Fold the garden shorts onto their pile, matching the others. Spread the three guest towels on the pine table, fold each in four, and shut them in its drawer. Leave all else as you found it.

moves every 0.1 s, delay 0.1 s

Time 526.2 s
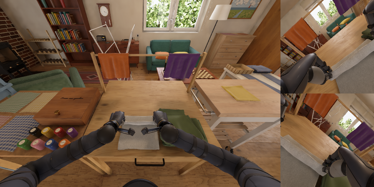C542 R527635331498595532495468595000t516537626i522551626m501550626r487547622l472549609e603615263 L474635330503595532492532405000t516462625i522449626m504451626r487453621l472451609e397615261 E500541

R499512474502500500500 L500512474
R499512478502500500500 L500511478502500500500
R500512480 L500512481
R500512481501500500500e505501487 L500512482501500500500i496524488
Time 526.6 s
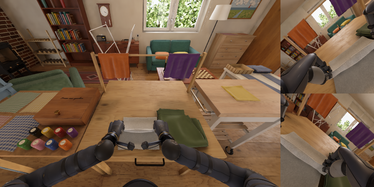C542 R526640320498594535495465594000t516537626i522551626m501550626r487547622l472549609e605618254 L474640320503594535492535407000t516462625i522449626m504451626r487453621l472451609e395617252 E500541

R500513483 L500513483
R500513485501500500500 L500514484501500500500
R500514486 L499514486
R500514488501500500500 L500514488501500500500e496499490
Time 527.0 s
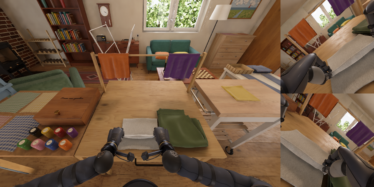C542 R526646313498593536495464593000t516537626i522551626m501550626r487547622l472549609e606618249 L473646313503593536492536407000t516462625i522449626m504451626r487453621l472451609e394617245 E500541

R500512491 L500511491
R500509494 L500508495
L500505497
R500502499500500500500
